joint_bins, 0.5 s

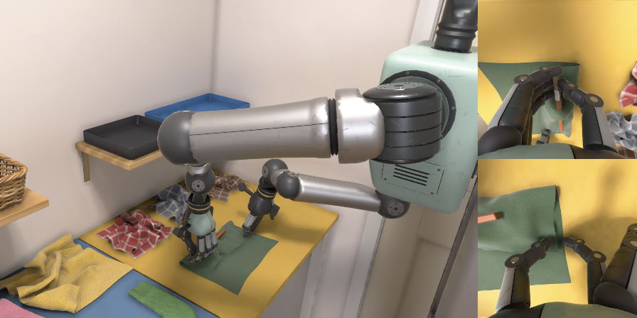R joints 2 -2 -28 96 58 -81 59, 490 -119 819, 26 0 -97, 0 -100 0, 16, tips 0 -18 145, 23 103 129, 0 16 146, -23 103 129. L joints 77 21 -110 81 -63 -9 -34, 525 117 845, 1 0 -100, 100 -7 1, 2, tips 0 8 144, 23 -1 144, 0 -11 147, -23 -9 146. Torso joints 857. Base. Camera -24 854 1549, 47 -79 -41, -84 -54 8

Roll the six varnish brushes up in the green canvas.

128 128 128 128 128 128 128 38 128 128 128 128 128 128 128 128 128 128 128 128 129 134 127 132 129 128 125 0 128 128 128 128 128 128 128 128 128 128 128 128 128 128 128 128
